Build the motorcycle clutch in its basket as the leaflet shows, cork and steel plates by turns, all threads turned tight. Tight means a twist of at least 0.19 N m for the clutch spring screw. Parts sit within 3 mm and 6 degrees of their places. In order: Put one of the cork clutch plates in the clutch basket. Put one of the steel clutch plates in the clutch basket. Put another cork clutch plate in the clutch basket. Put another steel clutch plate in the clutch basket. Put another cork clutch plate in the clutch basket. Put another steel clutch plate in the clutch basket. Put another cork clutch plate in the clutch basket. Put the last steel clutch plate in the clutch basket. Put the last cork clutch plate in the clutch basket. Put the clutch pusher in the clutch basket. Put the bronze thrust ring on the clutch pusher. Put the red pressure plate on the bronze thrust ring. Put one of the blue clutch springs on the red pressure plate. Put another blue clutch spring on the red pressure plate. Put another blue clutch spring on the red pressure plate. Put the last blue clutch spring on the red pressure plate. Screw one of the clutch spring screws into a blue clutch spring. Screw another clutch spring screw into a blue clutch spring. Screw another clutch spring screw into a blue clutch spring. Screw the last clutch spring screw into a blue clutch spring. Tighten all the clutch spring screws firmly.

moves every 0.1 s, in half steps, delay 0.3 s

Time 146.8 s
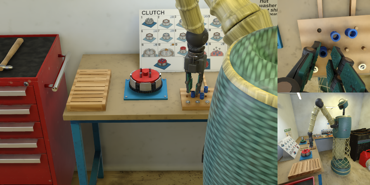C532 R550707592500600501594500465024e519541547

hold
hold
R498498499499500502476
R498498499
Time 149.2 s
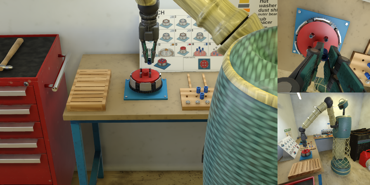C532 R503682617500600500600500495013e492547524

R495532503
R500520500
hold
hold
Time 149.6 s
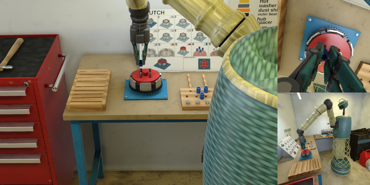C532 R495687621500600500600500500013e489553527

hold
hold
R503500499
R500502500
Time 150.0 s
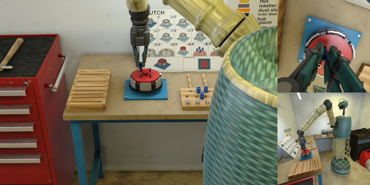C532 R495689621500600501600500500013e489554528

R500504500498502499500
R501504498
R501504498500500500500
R501502498
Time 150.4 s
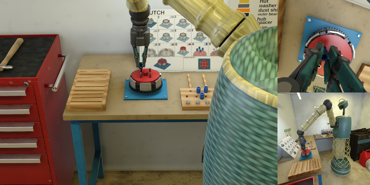C532 R495690621500600500600500500013e489554528

R501502498
R499504497
hold
hold
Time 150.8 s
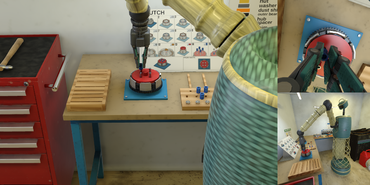C532 R495691621500600500600500499013e489555529

hold
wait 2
R500512500
R500522500
R500518500
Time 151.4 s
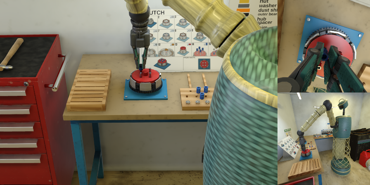C532 R495691621500600500600500499013e489556529

hold
hold
hold
hold
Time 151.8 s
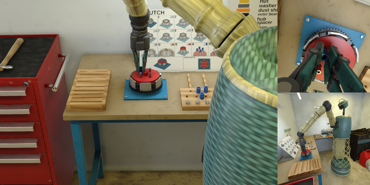C532 R495695621500600500600500499013e489557530

R501500498500500500510
R501498498500500500507
hold
hold
